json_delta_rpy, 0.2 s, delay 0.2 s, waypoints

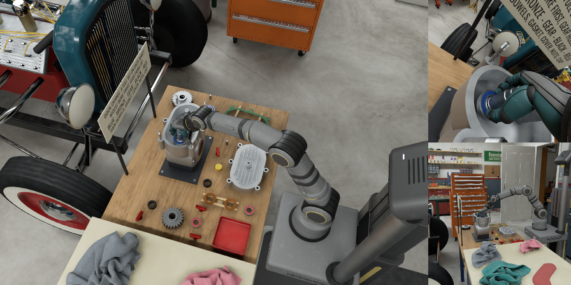R 608 -152 926, 1 0 -100, 94 -34 1, 31, tips 12 17 105, 18 61 105, 3 61 105. Base. Camera 267 558 2028, 16 -54 -83, -96 -29 1

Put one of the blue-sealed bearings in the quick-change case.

{"arm": {"position": {"x": -0.5, "y": 0.9, "z": 51.4}, "rotation": {"roll": -0.1, "pitch": 0.3, "yaw": 0.1}, "grip": 0.42, "thumb": {"thumb_x": 0.5, "thumb_y": -0.3, "thumb_z": 0.0}, "index": {"index_x": 0.3, "index_y": 1.2, "index_z": 0.2}, "middle": {"middle_x": 1.1, "middle_y": 1.5, "middle_z": 0.7}}, "base": {"forward": 0.0, "left": 0.1, "turn_left": 0.0}}
